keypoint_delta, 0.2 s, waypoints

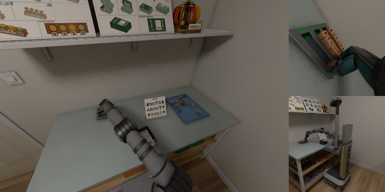R -277 644 603, 17 98 7, -34 -1 94, 10, tips 13 24 104, 13 56 105, 5 38 53. Base. Camera 676, 0 61 79, 100 0 0

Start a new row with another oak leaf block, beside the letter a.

R500502501499499504502499495t500499500m500500500 B500500500
